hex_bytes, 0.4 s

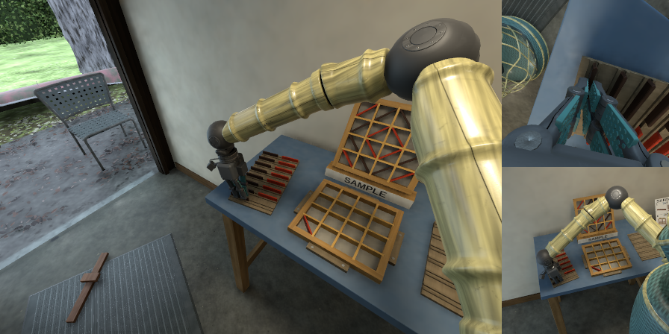R -60 568 541, 18 98 -9, 45 0 89, 5. Base. Camera 607, -3 64 77, 100 4 0

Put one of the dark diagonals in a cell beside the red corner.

7B780274480380380CFFF800800800
